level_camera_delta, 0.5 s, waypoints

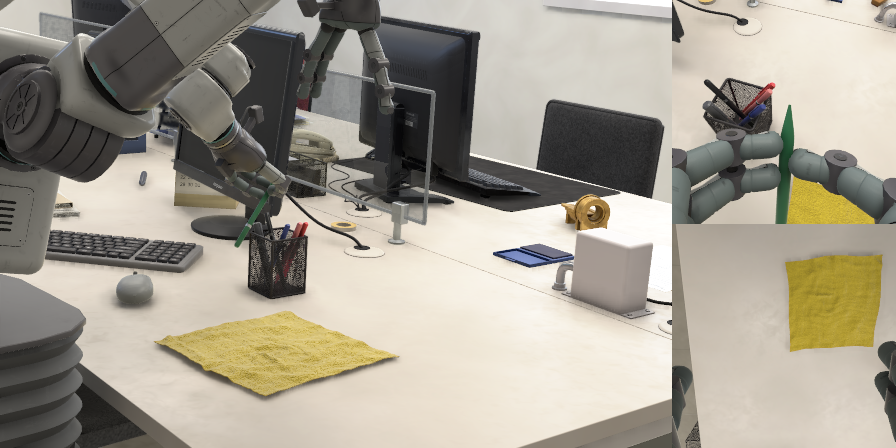R 23 195 1479, 0 100 0, -68 0 74, 126, tips 0 -75 146, 12 74 147, -12 74 147. L -87 399 1774, 45 68 57, 79 -1 -61, 4, tips 0 12 129, 12 -9 130, -12 -9 131. Camera 603, 1 24 97, 100 -5 0

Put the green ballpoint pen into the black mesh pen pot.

R500500500 L526447654544514461496t500497498i500502499m500502499
